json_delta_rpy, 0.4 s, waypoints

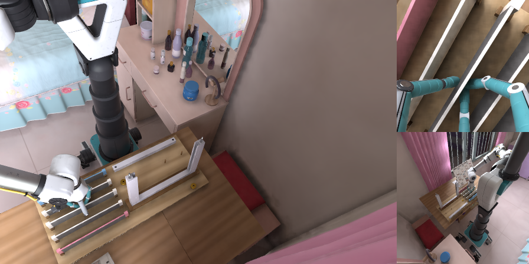R 389 -278 39, 8 -4 -100, -100 0 -8, 5, tips 0 -11 199, 5 6 198, -5 6 198. Base. Camera 805 -234 1109, -38 41 -83, 56 82 15

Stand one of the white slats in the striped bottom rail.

{"arm": {"position": {"x": -25.7, "y": 95.5, "z": 121.8}, "rotation": {"roll": 0.0, "pitch": 1.1, "yaw": -0.1}, "grip": 0.00, "thumb": {"thumb_x": 0.0, "thumb_y": 11.8, "thumb_z": -4.0}, "index": {"index_x": -7.7, "index_y": -7.4, "index_z": -3.9}, "middle": {"middle_x": 8.7, "middle_y": -8.4, "middle_z": -4.0}}}
